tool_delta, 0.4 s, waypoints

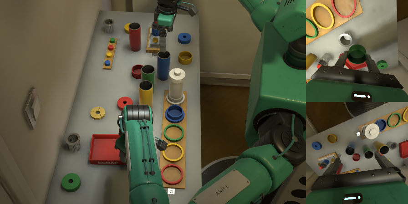R 55 841 1022, 0 100 0, -24 0 -97, 110. L -66 979 626, -13 99 11, -64 0 -77, 59. Camera 1085, 1 76 65, 100 -1 0

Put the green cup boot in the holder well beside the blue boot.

R500500500500500500500 L501354500504500524494
